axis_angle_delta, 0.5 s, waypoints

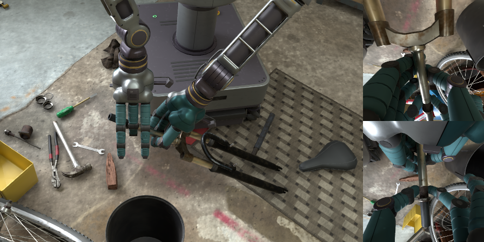R 529 -339 377, 14 -4 -99, 98 -13 15, 16, tips 0 -24 231, 37 124 232, 0 21 234, -37 124 232. L 546 -262 304, -4 -51 -86, 96 -25 10, 0, tips 0 9 230, 37 -6 235, 0 -13 235, -37 1 231. Camera 1372 -420 1402, -62 18 -76, 20 98 7

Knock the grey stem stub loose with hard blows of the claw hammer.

right position: -0.1 0.1 0.5; rotation: 0.02 -0.04 -1.00 0.6; gripper: 0.1; thumb: 0.0 1.6 -0.7; index: 0.0 0.0 0.0; middle: 0.0 -2.7 -1.2; ring: 0.0 0.0 0.0
left position: 0.2 0.2 0.2; rotation: 0.49 -0.05 -0.87 0.7; gripper: 0.0; thumb: 0.0 -1.5 -0.7; index: 0.0 1.2 -0.6; middle: 0.0 1.3 -0.5; ring: 0.0 0.1 -0.1
